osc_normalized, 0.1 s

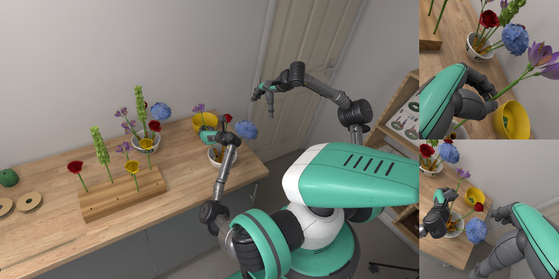R 437 -99 487, 0 0 -100, 100 0 0, 96, tips 15 -12 123, 21 106 124, 4 106 125, -13 107 122, -28 104 102. L 674 19 229, 86 -38 -35, -29 -92 27, 2, tips 15 -39 125, 24 -55 126, 6 -56 125, -10 -42 57, -22 -41 52. Base. Camera -185 508 1091, 62 -37 -69, -47 -88 5

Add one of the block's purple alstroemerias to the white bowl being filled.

[0.000, 0.000, 0.000, 0.000, 0.000, 0.000, -1.00, 0.000, 0.000, 0.000, 0.000, 0.000, 0.000, 0.000, 0.000, 0.000, 0.000, 0.000, 0.000, 0.000, 0.000, 0.000, 0.003, -0.023, -0.014, -0.005, 0.007, -0.003, 1.00, 0.000, 0.000, 0.000, 0.000, 0.000, 0.000, 0.000, 0.000, 0.000, 0.000, 0.000, 0.000, 0.000, 0.000, 0.000, 0.000, 0.000, 0.000]
